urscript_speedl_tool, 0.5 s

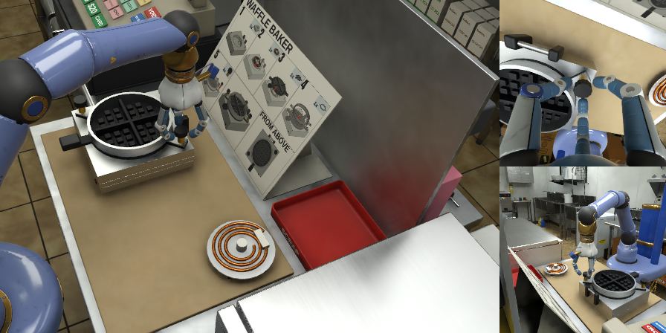R -84 810 824, -1 100 0, 25 0 -97, 38, tips 0 -27 147, 23 13 147, -23 14 146. Base. Camera 938, 6 74 67, 100 -8 0

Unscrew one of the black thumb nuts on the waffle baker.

speedl(in_tool([0.000, 0.000, 0.000, 0.00, 0.00, 0.67]), a=5)
rq_move(187)
set_thumb([0.000, 0.000, 0.000])
set_index([0.000, 0.000, 0.000])
set_middle([0.000, 0.000, 0.000])
set_base([0.000, 0.000, 0.000])
